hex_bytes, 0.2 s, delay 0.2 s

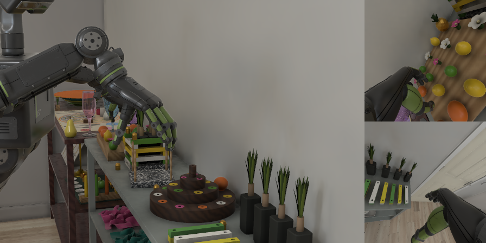R -77 261 1106, 0 100 0, 97 0 -24, 96, tips 15 -12 123, 21 106 124, 4 106 125, -13 107 122, -28 104 102. L -268 466 2381, -4 93 36, -100 -4 -2, 50, tips 15 -14 124, 23 -79 125, 6 -79 125, -10 -40 66, -21 -39 60. Base. Camera 580, 0 19 98, 100 -1 0

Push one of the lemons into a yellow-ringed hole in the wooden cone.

8008008008008008000008008008008008008008008008008008008008008008008008008008008008007A7800800800800800800800800800800800800800800800800800800
